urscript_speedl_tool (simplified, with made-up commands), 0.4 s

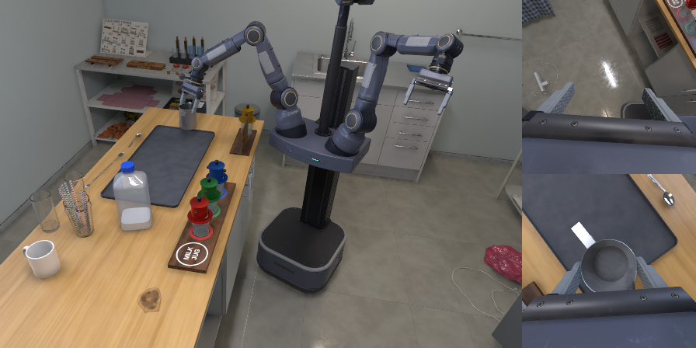R -320 820 1733, -27 91 -32, -76 0 65, 83. L 606 521 1223, -33 83 -45, -80 1 60, 110. Base. Camera 992, 3 57 82, 100 -6 0

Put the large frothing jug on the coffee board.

right: speedl(in_tool([0.001, -0.001, 0.000, 0.00, 0.00, 0.00]), a=5)
right: rq_move(74)
left: speedl(in_tool([0.000, -0.002, 0.001, 0.00, 0.00, 0.00]), a=5)
left: rq_move(0)
set_base([0.226, 0.157, -0.249])
